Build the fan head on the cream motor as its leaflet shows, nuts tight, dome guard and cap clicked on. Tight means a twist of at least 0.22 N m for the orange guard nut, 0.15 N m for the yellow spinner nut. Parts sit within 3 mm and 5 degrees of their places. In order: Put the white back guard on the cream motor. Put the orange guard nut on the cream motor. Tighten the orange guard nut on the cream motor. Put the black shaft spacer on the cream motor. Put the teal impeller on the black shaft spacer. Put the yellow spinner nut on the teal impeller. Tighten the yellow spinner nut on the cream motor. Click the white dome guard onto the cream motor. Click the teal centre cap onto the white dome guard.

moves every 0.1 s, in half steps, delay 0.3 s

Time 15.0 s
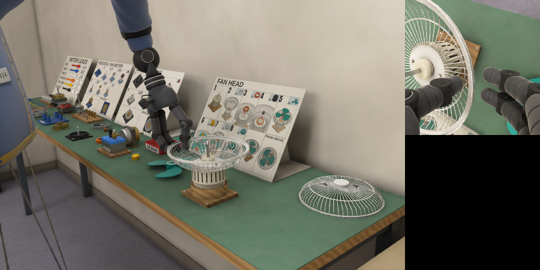C516 R481591530531592476428539557023t500476676i515522678m485522678e456441469

R483452513e478468495
R483438515e472460491
R487444513500500502500t500495501i500505500m500504500e475468487
R489462520502500504500t500487501i500513500m500513500e484482495
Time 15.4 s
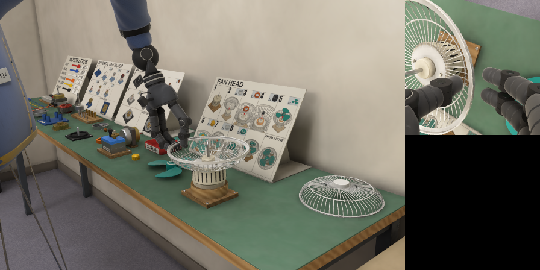C516 R480588530531592476428539557023t500476676i515522678m485522678e455440469

R485484531t500481501i500519500m500519500
R471502561504500504500t500485500i500515500
R456512588506500508500e522512557
R445510610508500510500e521514571
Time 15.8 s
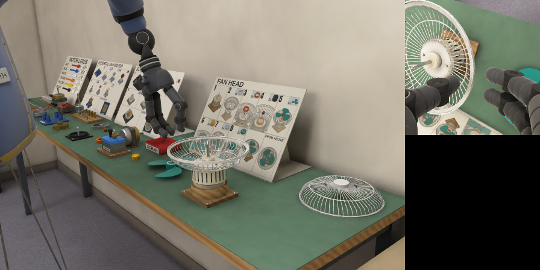C516 R478579533530593477427538557032t500472677i515527678m485526678e450433468

R445506614508500510500e519512571
R454500594508500508500e514512557
R465498569506500506500e510508540
R476498543e507506526
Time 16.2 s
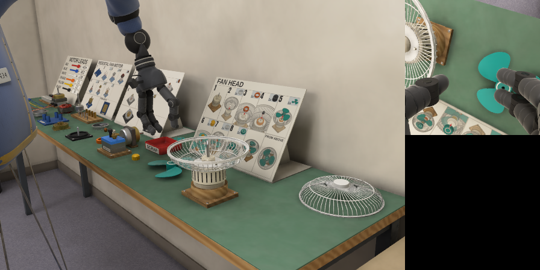C516 R470581550526595480425532558062t500457677i515541678m485541678e453434481

R485498527
R491498516
hold
hold
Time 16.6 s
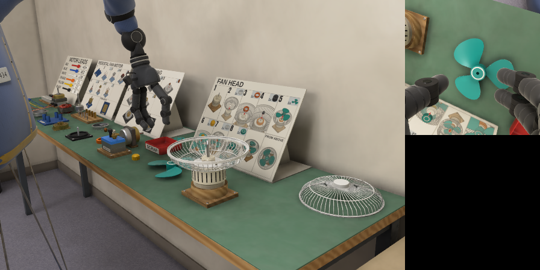C516 R462581565521596483424527559062t500457677i515541678m485542678e454434492

hold
B499499504
B497496517
B495492535
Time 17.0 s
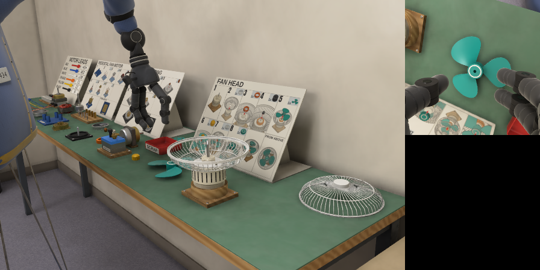C516 R461581567521596484424527559062t500457677i515541678m485542678e454435493

B493488551
B491485560
B491485562
B492486559
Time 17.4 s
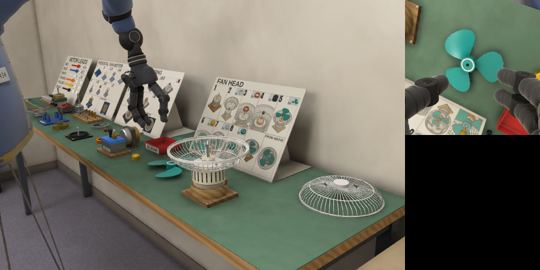C516 R458581574522596486420526554062t500457677i515541678m485542678e456435498

B493488548
B495492531
hold
hold
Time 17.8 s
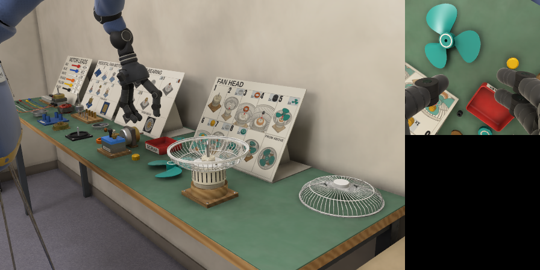C516 R451581590524596489413527541062t500457677i515541678m485542678e460435517

hold
hold
hold
R487498511
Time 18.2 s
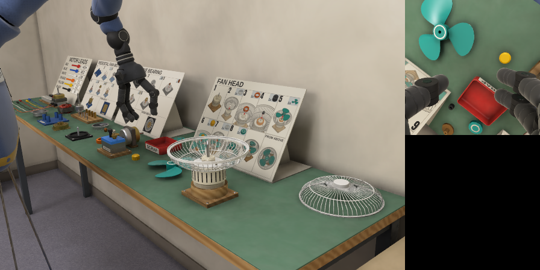C516 R447581595525596490411527536062t500457677i515541678m485542678e461435523

R475498527500498500500
R454498550498494502500
R439498567498486506500e483506563
R424498585498478510500e479508571
R418500593499472514500e481514571
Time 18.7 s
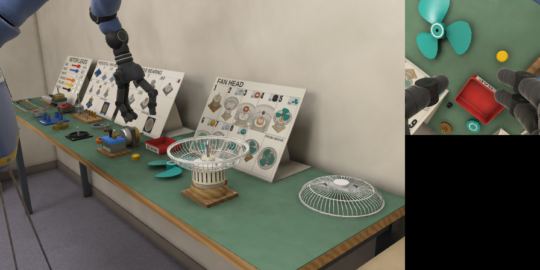C516 R445581597525596491411527536062t500457677i515541678m485542678e460435525

R412504598499466516500e483520571
R412506598501462516500e483524571
R414512596501462516500e483528569
R412516598501460518500e483532569
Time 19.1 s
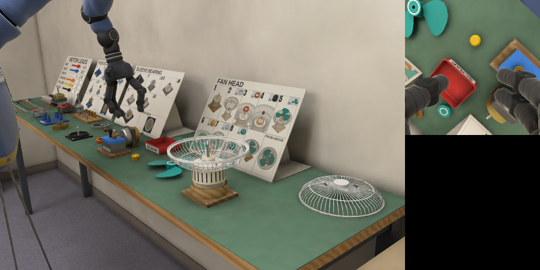C516 R431581614520598492405521522062t500457677i515542678m485542678e455436541

R418524595503462516500e483540569
R420534591505466514500e483544571
R431546577505472512500
R445556562504478508500
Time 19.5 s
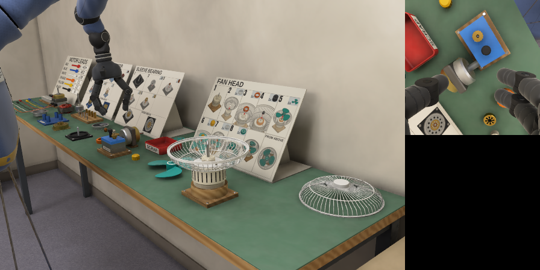C516 R415584631511599495401511499062t500457677i515542678m485542678e450441557

R462564540504484506500
R477564525504490504500
R489550512
R494534504e503524512
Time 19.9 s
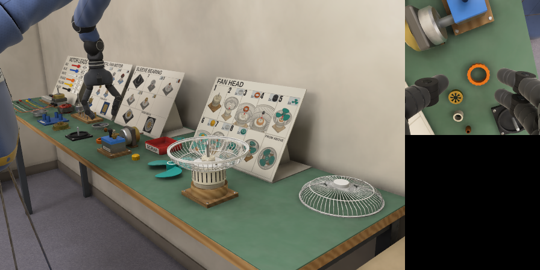C516 R398593650502600498403501474062t500457677i515542678m485542678e446450572

R498514500
R498502498502498500500
hold
R500498498500500500500
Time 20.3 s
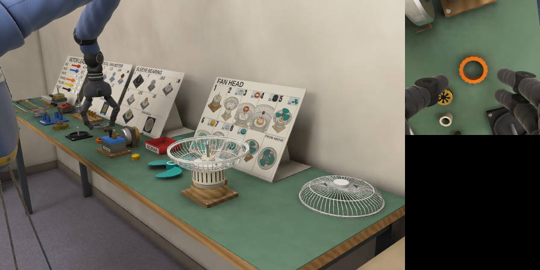C516 R394605654500600499405500470062t500457677i515542678m485542678e446459578

R500502498
R498522498
R498544498
R500556498
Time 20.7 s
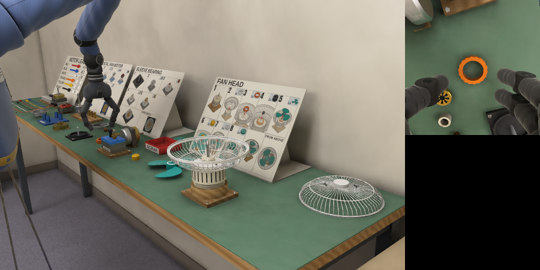C516 R394605654500600500405500469062t500457677i515542678m485542678e446459578

R500552500t500504500i500495500m500495500
R498540498t500505500e501528514
R498526500t500505500i500494500m500495500e500516510
R498512500t500505500i500494500m500494500
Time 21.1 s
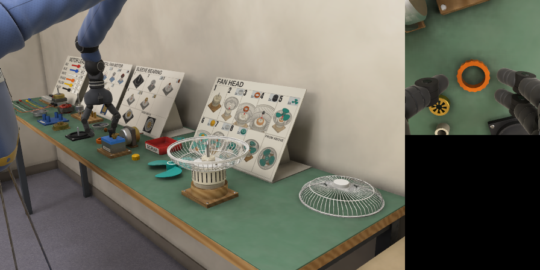C516 R394611654500600499405500469062t500457677i515542678m485542678e447465581

Rt500505500i500494500m500494500
Rt500506500
Rt500506500i500494500m500494500
Rt500501499i500498499m500499499
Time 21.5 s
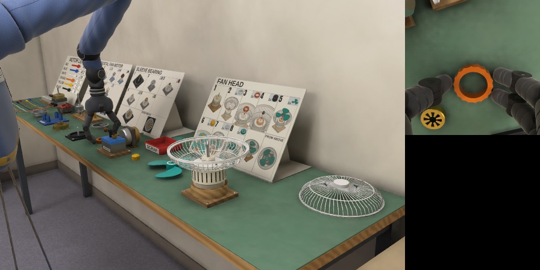C516 R394619654500600499405500469053t500461677i515536678m485537678e447468583

Rt500507498i500493498m500494498
Rt500514496i500488497m500489497
Rt500519494i500484496m500485496
R498500498t500518495m500486497
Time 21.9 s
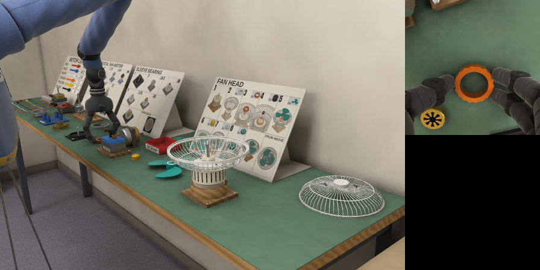C516 R394619654499600500405499469047t500465677i515535679m485535679e447468583

R498492498m500486497
R500482498
R498464500i500486497
R498452500
R498450500
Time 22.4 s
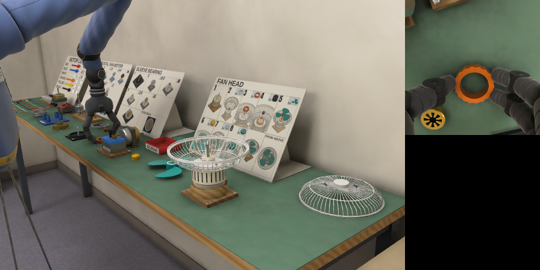C516 R394619654500600500405500469044t500467676i515533678m485534678e447468583

R498458498
R498476498
R498490500
hold
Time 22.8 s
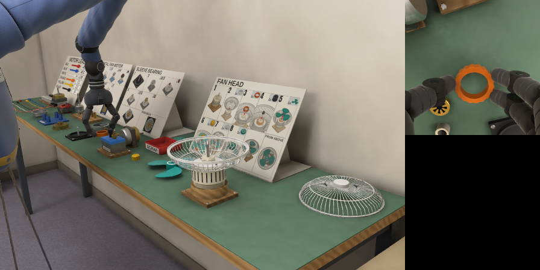C516 R395611654500600500405500469044t500467676i515533678m485534678e447463580

hold
hold
hold
hold
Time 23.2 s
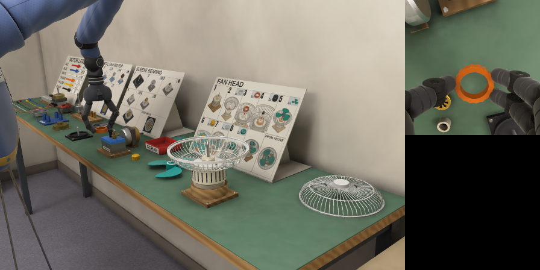C516 R394608654500600500405500469044t500467676i515533678m485534678e447461579

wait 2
R504480492e503484486
R513458481500498500500e507468468
R528444459500492500500e518454445
R543442438500484500500e529450425
R557444420500474500500e536446405
R566450411500466500500e537448393
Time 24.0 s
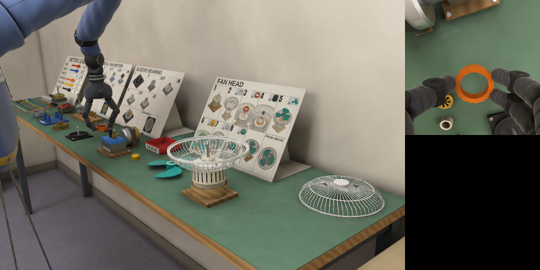C516 R396604652500600500405500469044t500467676i515533678m485534678e447457576

R570458405498460500500e533452391
R574462403498456500500e531454387
R572466403498452500500e527458385
R570470403498450500500e521462387
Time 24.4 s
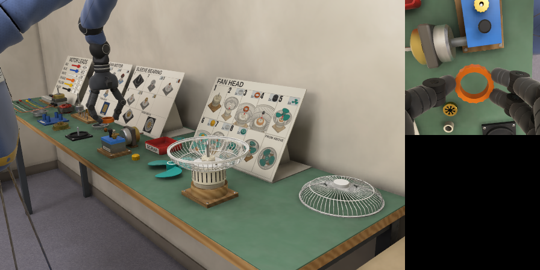C516 R407593637500600501412501453044t500467676i515533678m485534678e454446557

R574470401498446500500e515464385
R572472403498444500500e511468386
R572474401498442500500e507474384
R572476403498442498500e503478386
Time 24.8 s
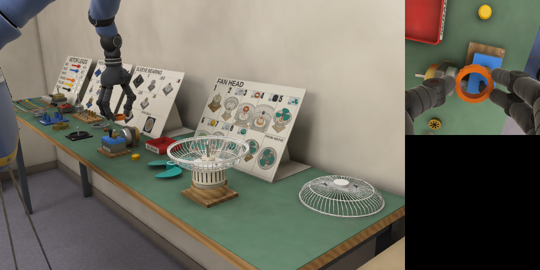C516 R423586616500600501433501425044t500467676i515533678m485534678e459436532

R574476401498440498500e499480388
R574476401498438498500e495482388
R574478401498438500500e491488390
R574482401498440500500e487492393
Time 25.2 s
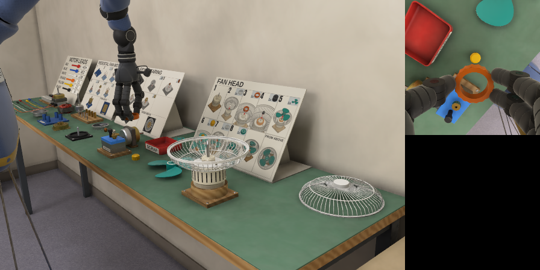C516 R437581598499600501464501407044t500467676i515533678m485534678e461430507

R574482401498442498500e484494397
R572482401498442498500e482496401
R574482401498444498500e480498403
R574484401498446498500e478502409
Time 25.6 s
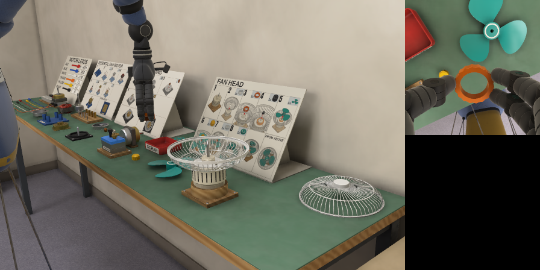C516 R456577574499600501514501401044t500467676i515533678m485534678e459427483

R572486401498450498500e478504417
R574486401498454498500e477506421
R574488401498458498500e481514423
R574490401498462498500e492536416
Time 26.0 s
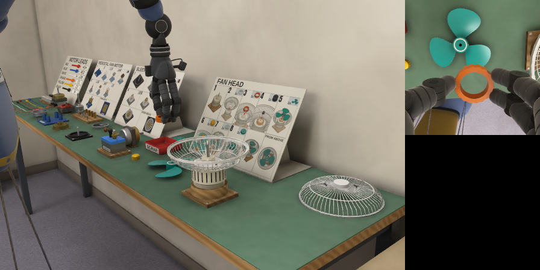C516 R472574553499600501552501415044t500467676i515533678m485534678e454426461

R574494401498468498500e502556410
R572500405498476498500e506566414
R559510420496486498500e513574426
R542518444e523582441
